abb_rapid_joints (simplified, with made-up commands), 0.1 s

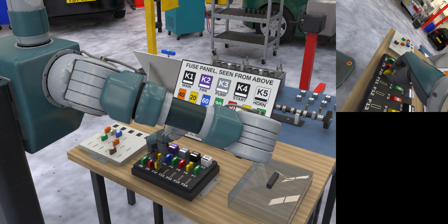R joints 56 58 -90 117 82 -39 -35, 366 -69 927, 0 3 -100, 6 100 3, 0, tips 16 37 124, 18 56 126, 7 45 63, -10 42 56, -22 42 51. Torso joints 834. Base. Camera -364 -674 1610, 70 53 -47, 59 -81 -4
MoveAbsJ [55.6,57.6,-90.0,117.0,81.5,-39.3,-35.4], v10, fine, tool0;
g_MoveTo 0.0;
Set_thumb [16.5,37.1,123.9];
Set_index [18.5,55.7,125.8];
Set_middle [6.5,44.6,63.0];
Set_ring [-10.0,42.5,56.3];
Set_little [-21.9,41.9,51.2];
Set_torso [834.2];
Set_base [0.0,0.0,0.0];

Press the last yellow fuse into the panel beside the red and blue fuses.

MoveAbsJ [55.1,57.7,-90.2,116.4,81.7,-38.8,-36.3], v40, fine, tool0;
Set_thumb [21.5,72.1,105.9];
Set_index [23.5,20.7,104.8];
Set_middle [6.5,44.6,63.9];
Set_ring [-10.5,42.0,56.7];
Set_little [-20.9,40.9,52.2];
Set_base [0.0,-0.1,0.0];
